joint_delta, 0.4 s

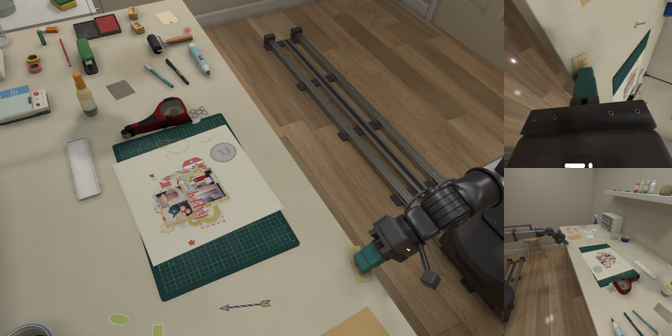R joints -4 118 118 -11 -42 105, 821 31 16, 75 -8 -65, 65 -7 76, 0. Torso joints 415. Base. Camera 1183 285 749, -27 -59 -76, -91 41 0

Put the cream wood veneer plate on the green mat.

R500496496500501500501 T501 B500500500
